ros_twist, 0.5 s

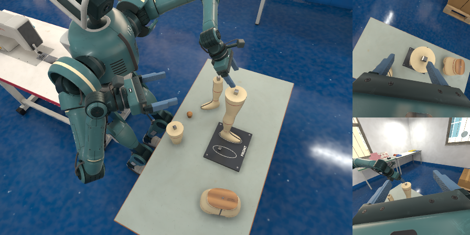R 408 -156 648, 71 71 -7, 71 -70 10, 110. L 539 151 450, 52 12 -85, 19 -98 -2, 85. Base. Camera 662 -525 1175, -29 46 -84, 89 45 -6

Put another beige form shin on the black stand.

right_twist: {linear: {x: 0.000, y: 0.000, z: 0.000}, angular: {x: 0.00, y: 0.00, z: 0.00}}
right_gripper: {position: 0.110}
left_twist: {linear: {x: -0.021, y: 0.048, z: 0.008}, angular: {x: 0.02, y: 0.01, z: -0.71}}
left_gripper: {position: 0.085}
cmd_vel: {linear: {x: 0.000, y: 0.000}, angular: {z: 0.000}}
